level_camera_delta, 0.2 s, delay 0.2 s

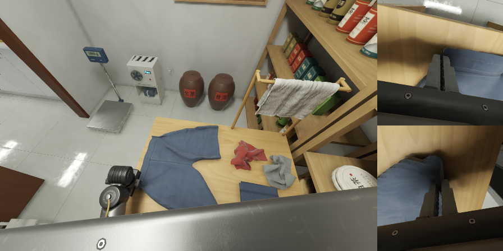R 108 768 5, 0 100 -1, 8 -1 -100, 7. L -267 769 160, 1 100 0, 18 0 98, 3. Base. Head -6 54. Camera 1601, 0 81 58, 100 0 0

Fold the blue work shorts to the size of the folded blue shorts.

R500480509500490500501 L500500500500500500497
